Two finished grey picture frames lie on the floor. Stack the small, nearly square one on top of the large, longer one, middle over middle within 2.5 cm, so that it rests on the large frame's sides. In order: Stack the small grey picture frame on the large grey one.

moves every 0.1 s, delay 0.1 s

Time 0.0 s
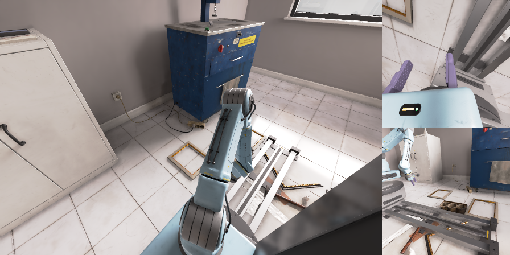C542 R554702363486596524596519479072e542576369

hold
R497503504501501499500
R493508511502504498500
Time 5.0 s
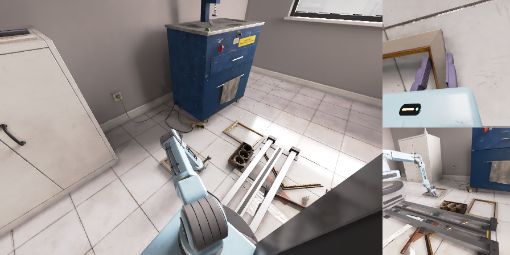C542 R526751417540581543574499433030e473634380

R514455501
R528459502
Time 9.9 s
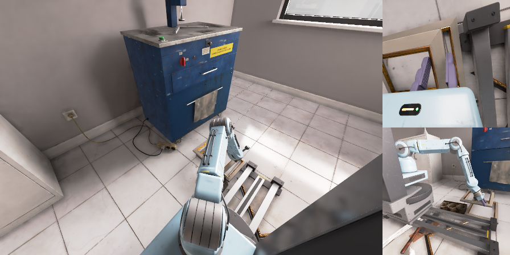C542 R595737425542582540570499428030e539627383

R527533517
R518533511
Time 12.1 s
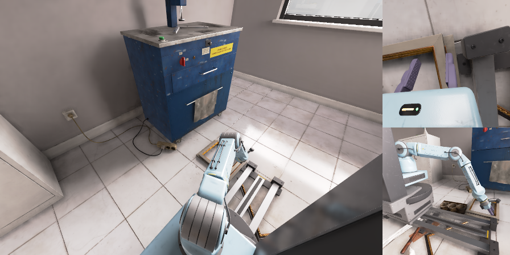C542 R605742429541581541571500429053e547630379

R490458491
R492466492
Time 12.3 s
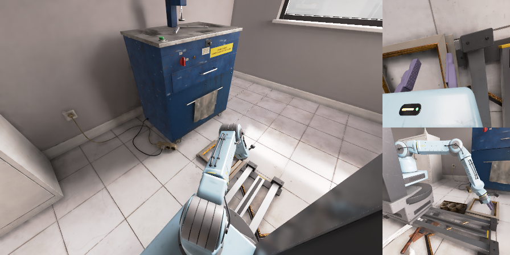C542 R603732426541581541571500429053e545619380

R495476494
R497487497
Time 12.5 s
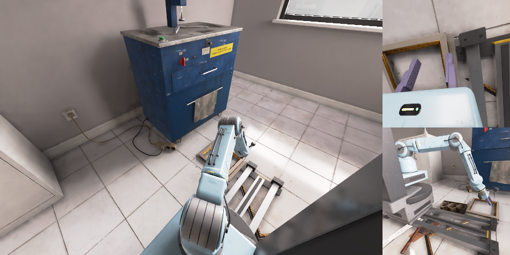C542 R602725425541581541570500429053e544613380

hold
hold
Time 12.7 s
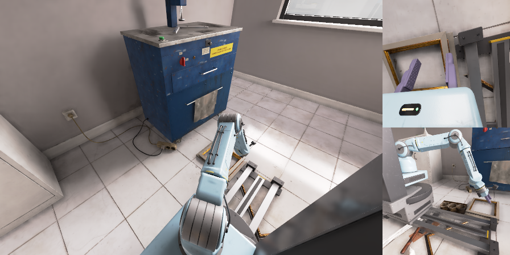C542 R601723424541581541570500429053e543612381

R500500500
hold
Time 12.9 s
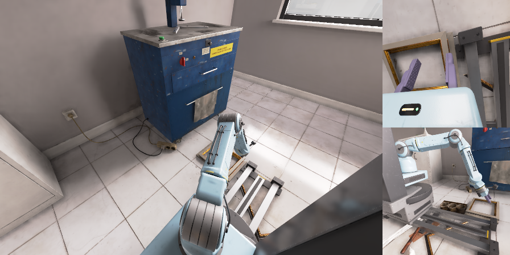C542 R601723424541581541570500429053e543612381

hold
hold
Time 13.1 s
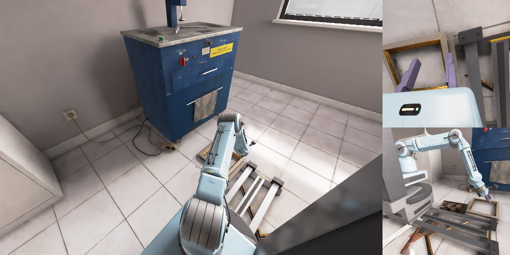C542 R601723424541581541570500429053e543612381

hold
hold
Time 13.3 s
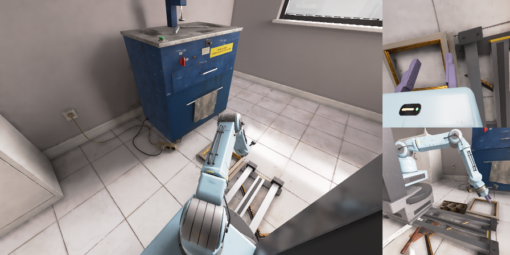C542 R601723424541581541570500429053e543612381

hold
hold
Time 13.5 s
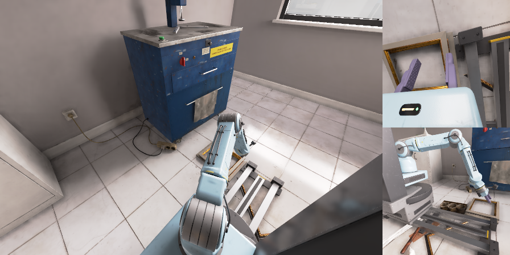C542 R601723424541581541570500429053e543612381

done
